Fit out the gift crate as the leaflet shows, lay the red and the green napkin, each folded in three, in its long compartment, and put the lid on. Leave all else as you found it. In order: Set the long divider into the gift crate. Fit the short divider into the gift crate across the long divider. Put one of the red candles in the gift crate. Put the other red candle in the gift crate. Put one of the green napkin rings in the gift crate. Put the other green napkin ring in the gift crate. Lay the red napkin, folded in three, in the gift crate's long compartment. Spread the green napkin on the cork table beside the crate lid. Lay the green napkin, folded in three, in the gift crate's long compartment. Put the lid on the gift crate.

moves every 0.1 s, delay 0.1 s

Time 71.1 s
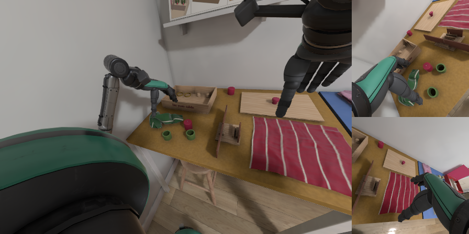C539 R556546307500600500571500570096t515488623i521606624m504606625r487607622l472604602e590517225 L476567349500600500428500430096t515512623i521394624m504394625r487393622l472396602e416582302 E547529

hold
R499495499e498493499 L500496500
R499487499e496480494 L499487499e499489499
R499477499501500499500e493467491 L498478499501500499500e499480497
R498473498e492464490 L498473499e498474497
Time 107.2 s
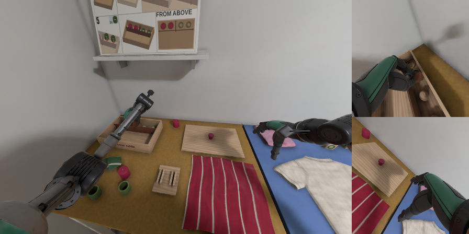C536 R582593327499599510497490599096t515488623i521606624m504606625r487607622l472604602e608583226 L436607390494597524595513473000t516461624i524446626m506446625r490457556l478459551e429580294 E514526

hold
hold
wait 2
L500505500
L500510500
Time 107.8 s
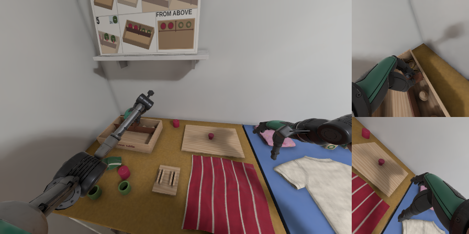C536 R582593327499599510497490599096t515488623i521606624m504606625r487607622l472604602e608583226 L436608390494597524595513473000t515461624i524446626m506446625r490457556l478459551e429580294 E514526

L500513500
L500511500
L500507499e498500499
Le497499500
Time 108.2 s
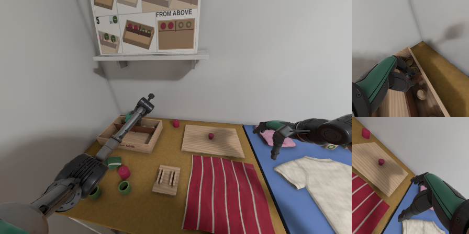C536 R582593327499599510497490599096t515488623i521606624m504606625r487607622l472604602e608583226 L436613390494597524595513473000t515461624i524446626m506446625r490457556l478459551e430581293 E514526

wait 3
Lt501492497i499505498m500504498
Lt500497499i500502499m500501499
Lt500501500i500499500m500499500
Lt500501500i500498500m500498500
Lt500502500i500498500m500498500
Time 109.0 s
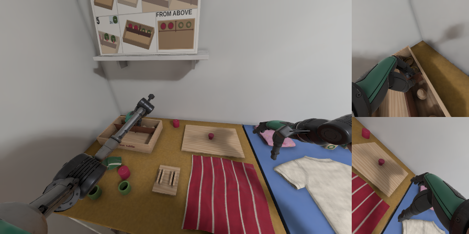C536 R582593327499599510497489599096t515488623i521606624m504606625r487607622l472604602e608583226 L436613390494597524595513473002t515463624i524445626m506445625r490457556l478459551e429581293 E514526

Lt500502500i500497500m500498500
L500500500t500506500i500493500m500494500r500501501l500501501
Lt500506500i499493500m500493500r500501502l501502503
Lt500504500r500502506l500502505
Li500498500r500501504
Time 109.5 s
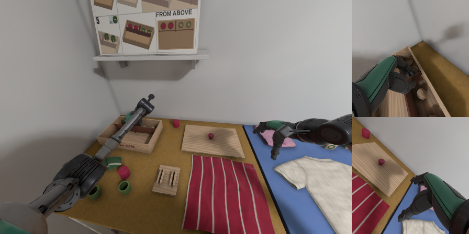C536 R582593327499599510497490599096t515488623i521606624m504606625r487607622l472604602e608583226 L436613390494597524595513473013t515468624i524438626m507440625r490458557l478460552e429581293 E514526

L500498500r500503504
L500488500r500502503l500499503
L501476500r500501503
L508468501498502500500
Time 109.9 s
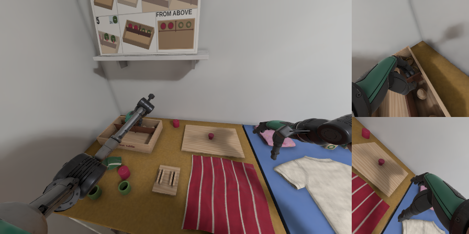C536 R582593327499599510497490599096t515488623i521606624m504606625r487607622l472604602e608583226 L436611390494597524595513473017t515469624i524437626m507437625r490461562l478461556e429581293 E514526

L517468503495506499500r500499502l501500501
L530476505492511499500
L541485506489515499500
L545490507488516499500r500500501l500501501
